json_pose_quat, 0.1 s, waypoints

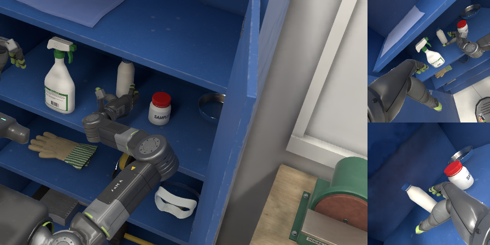R 663 -9 90, 76 63 -14, 64 -77 0, 96, tips 15 -13 123, 21 106 124, 4 106 126, -13 107 122, -28 103 103. L 335 159 281, 0 0 -100, -100 0 0, 96, tips 15 12 123, 21 -106 124, 4 -106 125, -13 -107 122, -28 -104 102. Camera -614 -611 1174, 74 20 -64, 38 -91 15
{"right": {"position": [0.663, -0.009, 0.090], "rotation": [0.223, -0.709, -0.257, -0.618], "gripper": 0.096, "thumb": [0.015, -0.013, 0.123], "index": [0.021, 0.106, 0.124], "middle": [0.004, 0.106, 0.126], "ring": [-0.013, 0.107, 0.122], "little": [-0.028, 0.103, 0.103]}, "left": {"position": [0.335, 0.159, 0.281], "rotation": [0.001, 0.707, -0.707, 0.000], "gripper": 0.096, "thumb": [0.015, 0.012, 0.123], "index": [0.021, -0.106, 0.124], "middle": [0.004, -0.106, 0.125], "ring": [-0.013, -0.107, 0.122], "little": [-0.028, -0.104, 0.102]}}

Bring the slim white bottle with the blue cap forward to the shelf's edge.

{"right": {"position": [0.664, -0.008, 0.090], "rotation": [0.223, -0.709, -0.258, -0.618], "ring": [-0.012, 0.106, 0.122], "little": [-0.028, 0.104, 0.103]}, "left": {"position": [0.335, 0.160, 0.281]}}
